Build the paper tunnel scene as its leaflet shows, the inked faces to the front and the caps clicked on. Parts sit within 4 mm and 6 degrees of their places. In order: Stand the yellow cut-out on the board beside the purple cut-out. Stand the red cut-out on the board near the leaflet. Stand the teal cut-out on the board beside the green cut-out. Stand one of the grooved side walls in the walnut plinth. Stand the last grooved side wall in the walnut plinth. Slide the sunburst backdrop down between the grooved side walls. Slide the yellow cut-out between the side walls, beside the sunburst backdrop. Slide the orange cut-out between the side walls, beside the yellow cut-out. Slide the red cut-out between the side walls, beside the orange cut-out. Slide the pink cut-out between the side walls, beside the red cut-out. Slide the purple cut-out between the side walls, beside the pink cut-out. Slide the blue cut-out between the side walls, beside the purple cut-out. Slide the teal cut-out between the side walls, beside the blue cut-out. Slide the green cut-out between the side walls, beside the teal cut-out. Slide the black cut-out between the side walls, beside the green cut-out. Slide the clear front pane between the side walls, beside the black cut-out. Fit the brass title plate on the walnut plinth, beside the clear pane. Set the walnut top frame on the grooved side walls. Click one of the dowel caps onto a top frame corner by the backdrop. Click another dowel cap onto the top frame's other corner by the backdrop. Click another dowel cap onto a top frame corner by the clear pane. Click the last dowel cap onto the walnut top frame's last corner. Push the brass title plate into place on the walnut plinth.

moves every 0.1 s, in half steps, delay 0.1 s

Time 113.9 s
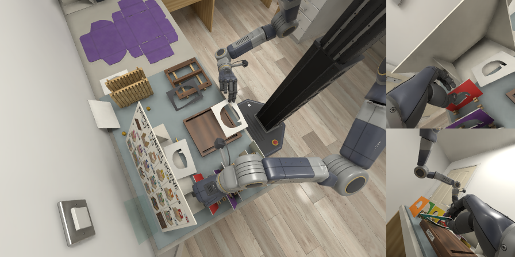C571 R538677348503547412502412453000t515541623i523552625m506552625r490541557l478541551e598653430 L505665256504600502591496542011t515466624i523440626m506440625r490460566l479461560e602635264

R500454502
R500474502
hold
hold
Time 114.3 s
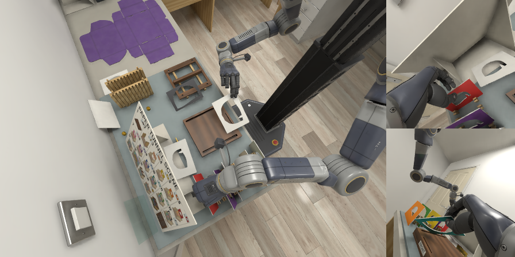C571 R538668349503547412502412453000t515541623i524552625m508553625r490542556l478541551e601651432 L505665256504600502591496542011t515466624i523440626m506440625r490460566l479461560e602635264

hold
R496484491506488501500 L505482505t500504500i500497500m500497500
R492464477516474501500 L510462508
R486446466524460500500 L514444510500498500500
R484436458529452501500t502518492m497489494r500501499 L519434513502498498500e495474481
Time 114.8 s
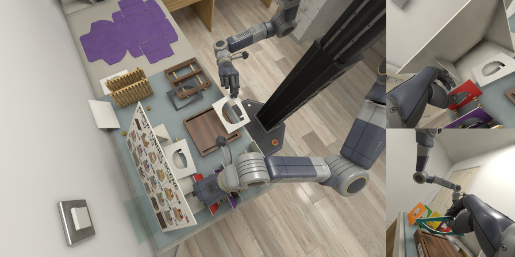C571 R537665346511552415507414449000t516541623i524552625m508553625r490542556l478541551e596654430 L506661256504600501591496542016t515469624i523438626m506437625r490460566l479461560e602634263

R484432454533450502500 L521428515502498498500e490468477
R485434452535452502500 L521426515500498498500
R487444460531460505500e393490379 L519432513502498498500
R490454467528466509500e410480415 L516442511502498498500
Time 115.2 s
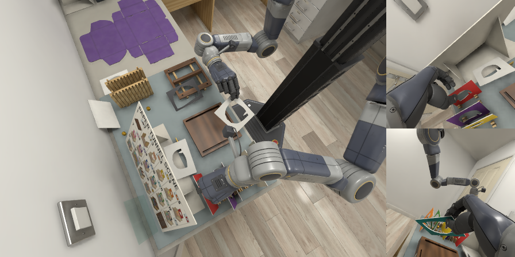C571 R534652337538569439529428437000t515541623i524552625m504552625r490543556l478541551e573660405 L510646259505600502590495543018t515470624i523437626m506437625r490460566l479461560e601628259

R493460471524472512500e415476446 L515450514
R492460469525472514500e406472472 L515448514500498500500
R491460463530472521500e390460485 L515438516
R493460459533470527500e379444483 L517432515502498498500
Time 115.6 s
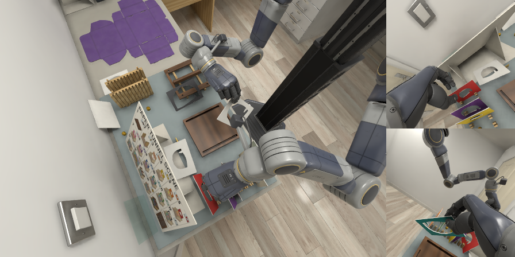C571 R532643331543583464549445433000t515541623i524552625m504552625r490543556l478541551e553655392 L513635261505600503589494545018t515470624i523437626m506437625r490460566l479461560e599623256

R496462454537470534500e380428475 L519424517
R496464452538472542500i497487494e388412463 L523418516502498498500
R497468452535476549500e409402455 L524416518502496498500e485428474
R500474453532480553500e432400449 L524414518502496498500e502402465
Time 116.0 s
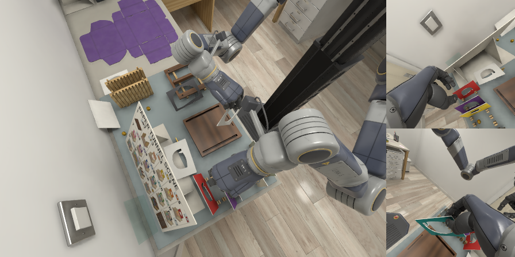C571 R529636322525597498574480436000t515541623i524552625m504552625r490543556l478541551e527640386 L517619264506600503589493546018t515470624i523437626m506437625r490460566l479461560e594614253

R502480455527486558500e445400455 L524414518501496496500e510390468
R501486457521490561500e453398462 L522418520503494495500e511388480
R499492460515494562500e464398468 L509434529505486491500e493398493
R499498462509498563500e474402470 L494452538508476486500e473410507
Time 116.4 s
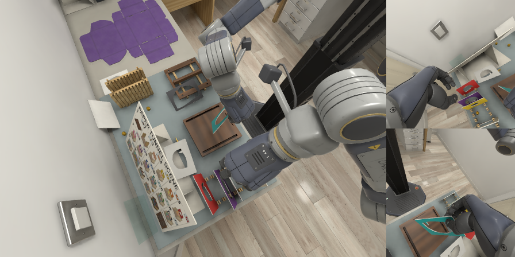C571 R527632312482596520579527445000t515541623i524552625m504552625r490543556l478541551e514618376 L522601268509600505587490549018t515470624i523437626m506437625r490460566l479461560e595592247

R498506466503500564500e487408470 L481474544511468482500e459420521
R498512468499500565500e504430463 L474490547515462479500e453426531
R498514468495500566500e519458458 L472498548514460477500e452432537
R498518466491500565500e525478459 L471502544512460478500e452440541
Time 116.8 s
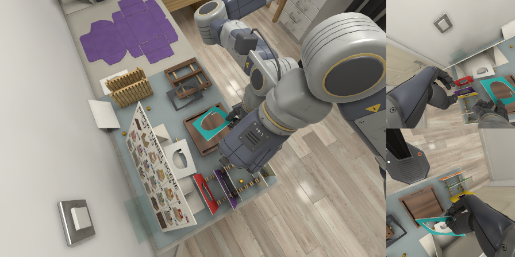C571 R525632305444579525561560448000t515541623i524552625m504552625r490543556l478541551e511599369 L520594275518597514574478563018t515470624i523437626m506437625r490460566l479461560e588573251

R498522468485502564500m501488493 L459514530511466482500e453454543
R499526470479502563500 L445528512510474486500e450478541
R497530470476500561500 L436538493506482491500e448504538
R495532470474498561500 L432544484503488495500e451520535
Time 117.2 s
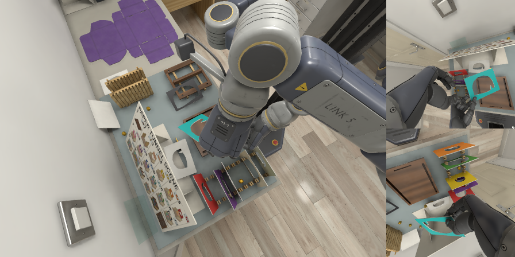C571 R522635296411540521520578440000t515541623i524552625m502552624r490543556l478541551e517595361 L510597283527591530548460578018t515470624i523437626m506437625r490460566l479461560e578564260

R493534473472500560500 L436548481502492498500e450520537
R493536473470500558500 L444548482502494498500
R495534474471498554500t502518492i496486493m503489493 L464546494
R496528478476498549500 L487548504498498500500
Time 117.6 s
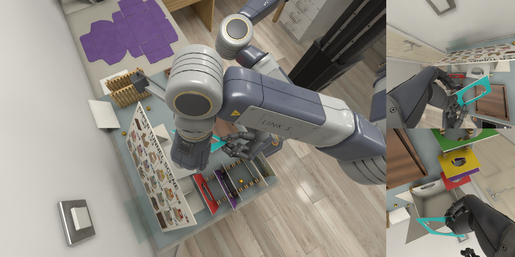C571 R520641289402500517487565426000t515541623i524552625m502551624r490543556l478541551e526599353 L496607279528589535540456580018t515470624i523437626m506437625r490460566l479461560e568567268

R497520484482498538500 L502540512
R499516492488498524500t501518493m500490494 L508530513
R498508498494500511500 L508516509
L503506506
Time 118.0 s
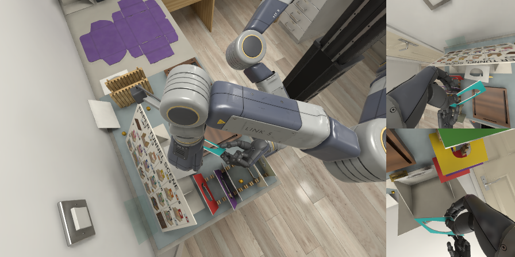C571 R519644284405475518471548417000t516540623i524551625m506552624r490543556l478541551e535606349 L495616280528589535539456581018t515470624i523437626m506437625r490460566l479461560e567573267

hold
hold
R501500504
hold
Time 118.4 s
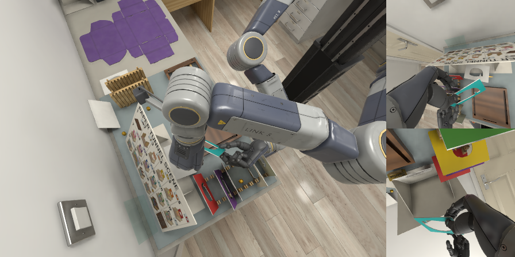C571 R519645284405474518471547417000t515540623i524551624m507552624r490543556l478541551e535606349 L495617281528590535539456581018t515470624i523437626m506437625r490460566l479461560e567573267

hold
R501500506
hold
hold
hold
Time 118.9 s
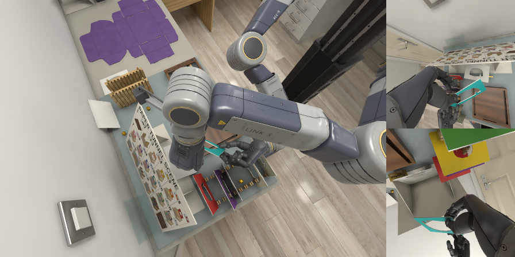C571 R519645285405474518471547417000t515540623i524551624m507552624r490543556l478541551e535606349 L495617281528590535539456581018t515470624i523437626m506437625r490460566l479461560e567573267

L501514508503502493500
L500532512504502487500
L502536514504500489500
L506528513
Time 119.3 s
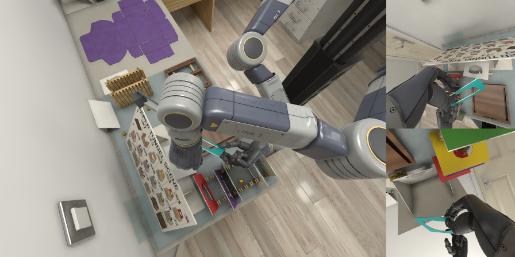C571 R519645285405474518471547417000t515540623i524551624m507552624r490543556l478541551e535607349 L495621282534587536537452580018t515470624i523437626m506437625r490460566l479461560e565575269

L510522512500500498500
L510520512
L508512509
hold
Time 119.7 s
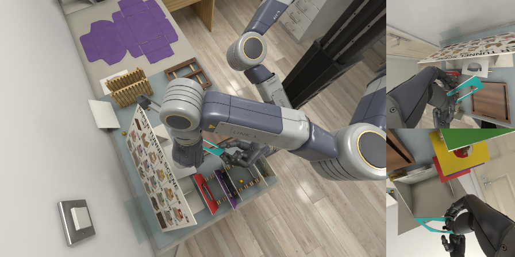C571 R519645285405474518471547417000t515540623i524551624m507552624r490543556l478541551e535606349 L496626284535586537537452579018t515470624i523437626m506437625r490460566l479461560e565578268

hold
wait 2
Lt500495500i500505500m500504500
Li500506500m500505500
Lt500495500i500506500m500505500
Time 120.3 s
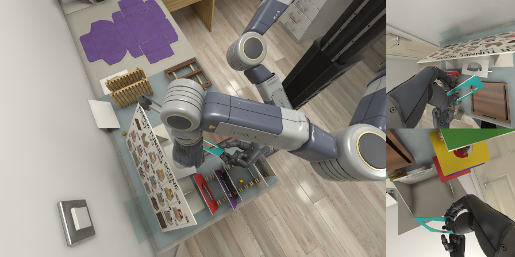C571 R519645285405474518471547417000t515540623i524551624m507552624r490543556l478541551e535606349 L497627284535586537537452580014t515468624i523439626m506439625r490460566l479461560e565579268

Lt500495500i500506500m500505500
Li500506500m500505500
Lt500495500i500506499m500505500
Rt502519492 Lt499495500m500505500
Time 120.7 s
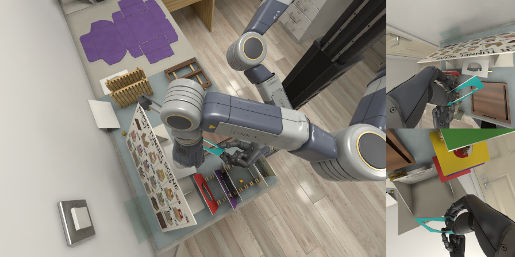C571 R519645285405474518471547417000t515540623i524551624m507552624r490543556l478541551e535606349 L497627284535586537537452580001t516462625i524447626m506445625r490460566l479461560e565579268

Lt500496499i499503499m500501499
Lt501487494i498507497m499505496r500499498l500499498
Lt503478490i497512495m499509494r500500497l501500497
Lt503476489i497513494m499511494r500500497l501499497
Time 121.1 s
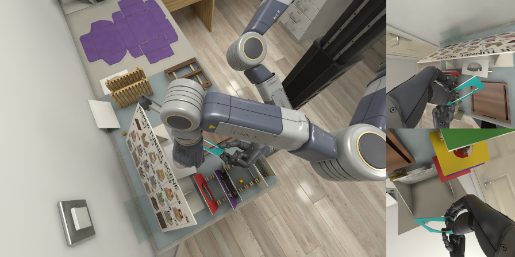C571 R519645285405474518471547417000t516540623i524551624m507552624r490543556l478541551e535607349 L497627284535586537536452580000t515460624i524448625m506447624r490460565l478461559e565579268

Rt502514495i497491496m499492496 Lr500500497l501499497
Rt500505499i499497499m499497499 Lm499510495r500500497
R505500503t500499500i500501500m500501500 Lr500500497l500500498
R526506497t500498500i500502500m500502500 Lm500509495r500500497l500500498
